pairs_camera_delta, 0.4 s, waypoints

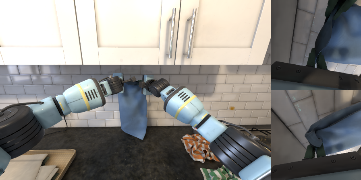R 28 -48 650, -42 -18 89, -5 98 17, 9. L -85 -57 647, 6 -18 98, 4 98 17, 7. Base. Head 0 15. Camera 1457, 0 -97 -26

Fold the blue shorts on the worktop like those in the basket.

R: position x=+0 y=+6 z=-24 rotation rx=+0.5 ry=+0.0 rz=+0.1 grip=-4 | L: position x=+0 y=+6 z=-24 rotation rx=+0.4 ry=+0.0 rz=+0.0 grip=-3 | head pan=+0.4 tilt=+0.0
